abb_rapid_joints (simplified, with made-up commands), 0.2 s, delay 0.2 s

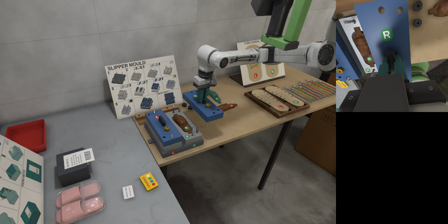R joints 21 70 -94 122 71 -97 97, 710 250 152, 0 0 -100, 5 -100 0, 16. Torso joints 486. Base. Camera -56 762 717, 75 -32 -58, -39 -92 1
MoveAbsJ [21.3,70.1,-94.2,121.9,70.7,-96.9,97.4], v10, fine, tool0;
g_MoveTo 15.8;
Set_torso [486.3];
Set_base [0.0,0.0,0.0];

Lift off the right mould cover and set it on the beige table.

MoveAbsJ [25.6,64.4,-103.9,117.9,61.2,-90.6,92.7], v300, fine, tool0;
g_MoveTo 7.8;
